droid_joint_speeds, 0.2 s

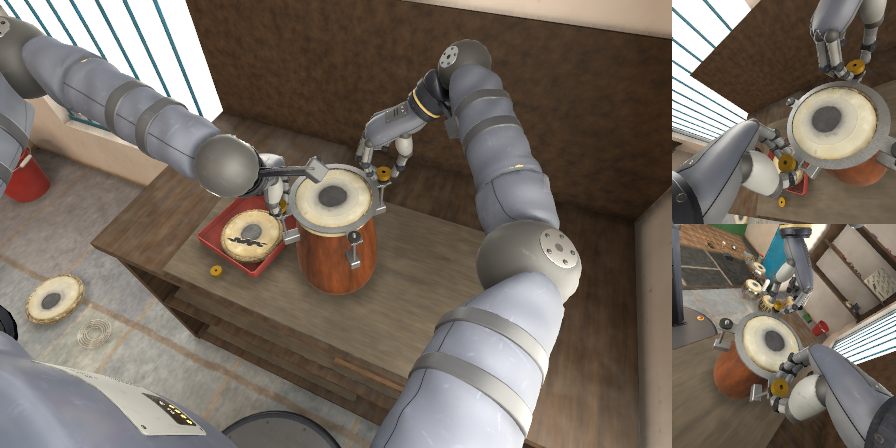R joints 82 15 -70 48 109 -92 -79, 614 -62 298, 0 0 -100, -39 92 0, 22, tips 15 27 124, 24 65 125, 7 64 125, -10 41 66, -22 39 59. L joints 104 26 -104 123 65 -95 120, 466 78 297, 0 0 -100, -92 -39 0, 22, tips 15 -28 125, 24 -64 126, 6 -66 125, -10 -40 65, -21 -39 59. Torso joints 750. Base. Camera 143 -209 789, 53 29 -80, 43 -90 -4

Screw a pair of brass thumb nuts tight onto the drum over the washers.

[-0.10, 0.27, 0.04, 0.51, -0.10, 0.40, 0.70, 0.77, -0.001, 0.004, -0.002, 0.000, 0.005, 0.001, 0.000, -0.008, 0.000, 0.000, 0.000, 0.000, 0.000, 0.000, 0.000, 0.01, 0.20, -0.01, 0.14, -0.20, 0.33, -0.54, 0.93, 0.002, -0.029, -0.008, 0.000, 0.001, -0.005, 0.001, 0.016, -0.006, 0.000, -0.002, -0.006, -0.001, 0.000, -0.007, 0.000, 0.000, 0.000, 0.00]
